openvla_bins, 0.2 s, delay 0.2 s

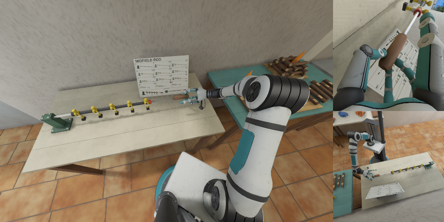R 143 -109 819, -87 2 50, -14 -97 -20, 27, tips 0 -20 145, 94 -31 144, 13 18 145, -13 18 145, -89 -29 145. Base. Camera 1563, 0 -55 -84

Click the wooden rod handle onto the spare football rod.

126 128 128 128 128 128 20 128 128 128 128 128 128 128 128 128 128 128 128 128 128 128 128 128 128
